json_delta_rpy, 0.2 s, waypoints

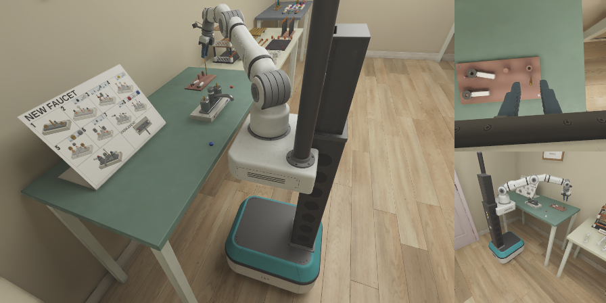R 596 -587 1002, 30 -2 -95, -4 -100 1, 29. Base. Camera -87 745 1457, 31 -70 -64, -93 -35 -8

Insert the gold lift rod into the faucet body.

{"arm": {"position": {"x": 0.2, "y": 0.0, "z": -3.8}, "grip": 0.17}, "base": {"forward": 0.1, "left": 0.0, "turn_left": 0.0}}
